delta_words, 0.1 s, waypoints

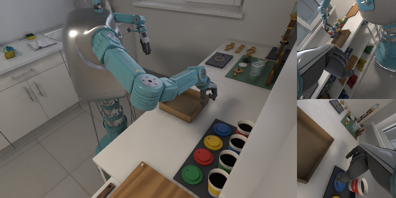R 258 610 705, 10 99 -14, 79 1 62, 47, tips 15 3 125, 15 86 126, 6 44 74. L -64 580 1261, 0 100 0, -44 0 90, 29, tips 15 -25 124, 21 -69 125, 4 -69 125. Base. Camera 743, -5 63 78, 100 7 0

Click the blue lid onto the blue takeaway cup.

R right 27 down 21 near 37 tipnear 2 cw 6 tipright 2 close 14t500513500i500490500m500500497 L right 1 down 1 open 1t500500500i500499500m500500500 B500500500
